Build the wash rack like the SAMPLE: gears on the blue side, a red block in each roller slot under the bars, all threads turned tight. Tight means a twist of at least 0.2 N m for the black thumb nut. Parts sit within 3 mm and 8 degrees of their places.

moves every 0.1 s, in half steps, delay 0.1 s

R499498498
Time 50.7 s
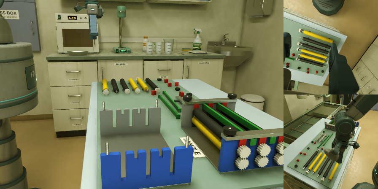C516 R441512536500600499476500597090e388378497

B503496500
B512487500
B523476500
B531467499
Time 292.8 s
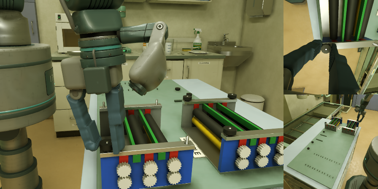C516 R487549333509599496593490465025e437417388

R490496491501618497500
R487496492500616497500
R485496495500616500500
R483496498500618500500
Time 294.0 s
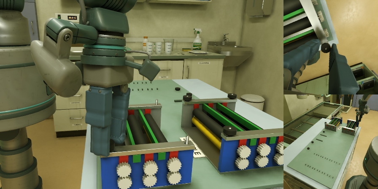C516 R482549331495599491456489411030e439418389

hold
R502494499499468498500
R507490496499436498500
R510486498500408500500
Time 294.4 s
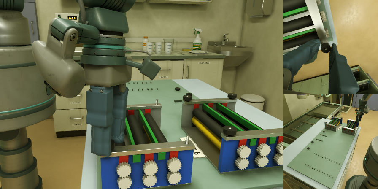C516 R483548331497599490470489405030e439418389

R512488498500392500500
R512492503500384500500
R511496507498384500500
R511496512498384499500
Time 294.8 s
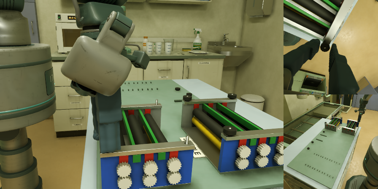C516 R486547331506599491556490418030e437416389

R508496514498384499500
R505496515500382500500
R501498516500382500500
R499498518500382500500
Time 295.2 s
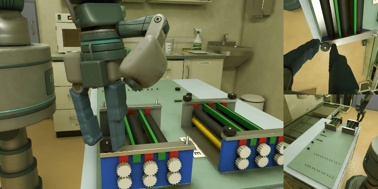C516 R488547333510599498597490478030e436416389

R497496517500382500500
R493496516500384500500
R488498515500384500500
R484498514498382499500
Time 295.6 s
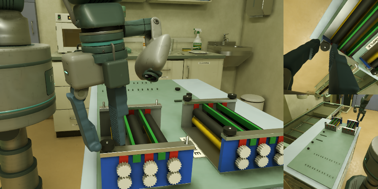C516 R487547337508599506579490560030e436418388

R484496510498382499500
R483496508500384500500
R482498504501384502500
R482498500498384502500
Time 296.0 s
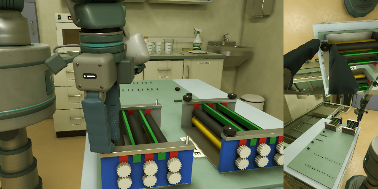C516 R483547338500599511495489599030e437419387

R484498496498384500500
R485496495500384500500
R484498491499384502500
R487502488499384502500
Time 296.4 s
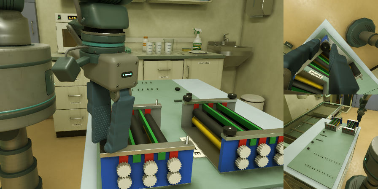C516 R481547337493599507428490569030e438420387

R491504487498384501500
R497504486498382501500
R501504487498386501500
R503502490498400500500
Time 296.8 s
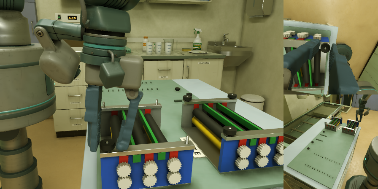C516 R480548334490599498403489479030e439420388

R503498492500420500470
R501496496500454500500
hold
hold
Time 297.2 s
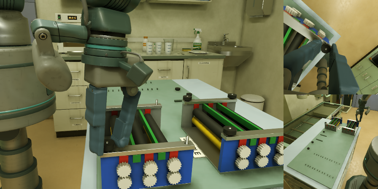C516 R481549332491599494417490445025e439420389

hold
hold
R495496504501532498500
R495496509501566498500
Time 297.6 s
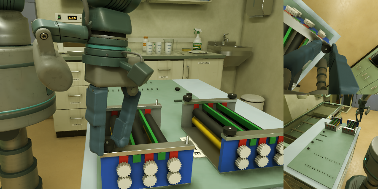C516 R481549332491599494416489447024e439420389

R494496513500592500500
R495496515500608500500
R498498516500614498500
R502498516500616498500
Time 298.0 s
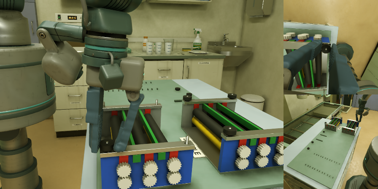C516 R480549335490599502404490525024e439421388

R504496513502616499500
R507496512502616499500
R509496510501616499500
R511496508501618498500
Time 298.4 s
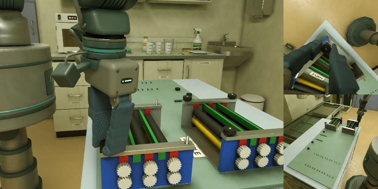C516 R482549337494599509447490584024e439421387

R511496505501616498500
R512496502500616498500
R512496500502616498500
R511496495502616499500
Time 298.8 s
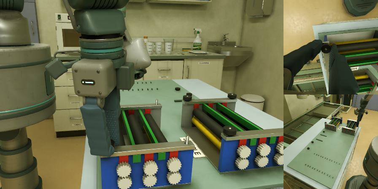C516 R485549338503600509530490595024e437420386

R510496493502616499500
R508496491502616499500
R506496489500618497500
R502496487501618498500
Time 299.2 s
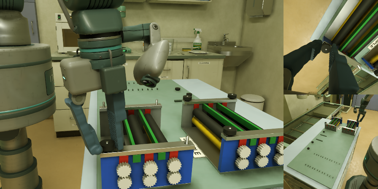C516 R487549335510599503595490528024e436418387

R499496487500616498500
R496498488500616498500
R494498489500616498500
R491498489500616500500
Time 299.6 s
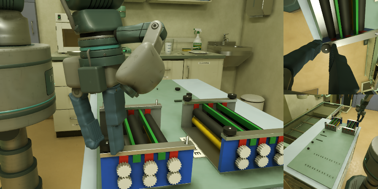C516 R487549333509599495584490446024e437417388

R488498491500618500500
R487498494501618498500
R484498496501618498500
R484498499500614500500
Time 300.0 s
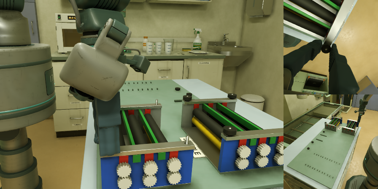C516 R485549331503599490523490403024e438417389

R486498501500600500500
R488498504500580500510
R492498502500546500506
R495498503500516500500
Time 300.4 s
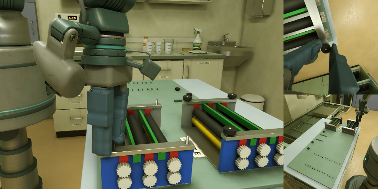C516 R482549331496599490458489410033e439418389

hold
hold
hold
hold
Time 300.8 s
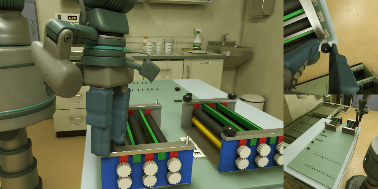C516 R482549331496599490456489411030e439418389

R502492499500470500500
R505490497500438500500
R507488497500412500500
R510490499500396500500
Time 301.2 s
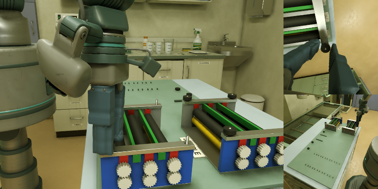C516 R483548331498599490484490402030e438418389

R512492502500390500500
R511494507498388500500
R510496509498388499500
R509496514500388500500
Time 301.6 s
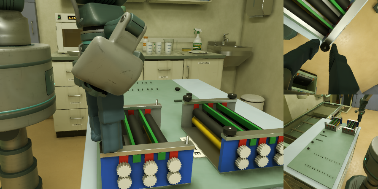C516 R486547331506599492561489421030e437416389

R506498515500388500500
R504498515499388498500
R499498516499388498500
R496496517500388500500
